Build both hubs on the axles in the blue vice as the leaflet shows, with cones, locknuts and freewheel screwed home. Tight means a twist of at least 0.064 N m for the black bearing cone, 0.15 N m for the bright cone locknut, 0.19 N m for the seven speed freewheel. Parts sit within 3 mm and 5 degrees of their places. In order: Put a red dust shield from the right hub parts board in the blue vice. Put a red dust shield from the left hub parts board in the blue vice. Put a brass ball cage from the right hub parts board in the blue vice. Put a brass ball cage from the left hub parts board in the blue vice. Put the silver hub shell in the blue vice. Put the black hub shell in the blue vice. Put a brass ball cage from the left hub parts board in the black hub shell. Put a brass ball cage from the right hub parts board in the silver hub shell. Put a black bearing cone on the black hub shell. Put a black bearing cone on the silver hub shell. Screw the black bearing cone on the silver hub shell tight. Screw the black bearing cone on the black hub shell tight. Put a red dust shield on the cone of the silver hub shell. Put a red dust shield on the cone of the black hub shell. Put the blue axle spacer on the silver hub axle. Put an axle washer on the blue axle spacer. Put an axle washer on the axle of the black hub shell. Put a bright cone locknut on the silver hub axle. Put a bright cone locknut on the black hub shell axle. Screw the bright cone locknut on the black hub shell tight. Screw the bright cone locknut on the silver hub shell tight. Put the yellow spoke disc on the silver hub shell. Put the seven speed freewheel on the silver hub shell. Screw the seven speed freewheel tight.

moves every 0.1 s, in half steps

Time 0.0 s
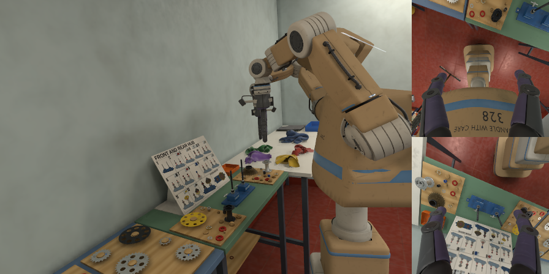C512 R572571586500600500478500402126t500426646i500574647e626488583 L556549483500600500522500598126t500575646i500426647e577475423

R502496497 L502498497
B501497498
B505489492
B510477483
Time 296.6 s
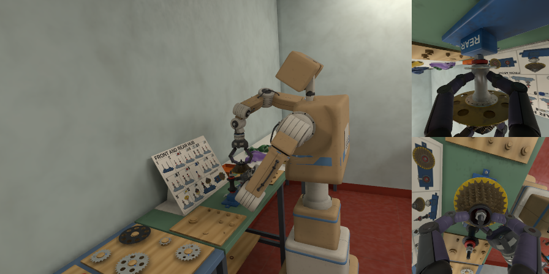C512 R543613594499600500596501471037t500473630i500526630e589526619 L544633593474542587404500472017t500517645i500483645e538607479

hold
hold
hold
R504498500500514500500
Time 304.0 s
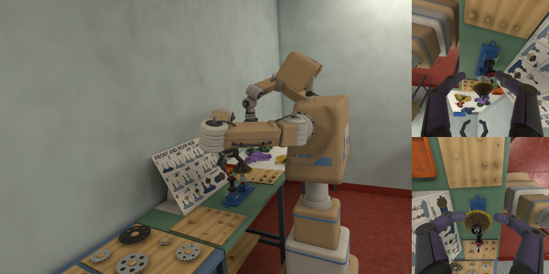C512 R564590617499600500580501440047t500468630i500531630e614506637 L526599534513590541405500530055t500536646i500464646e509539453

done
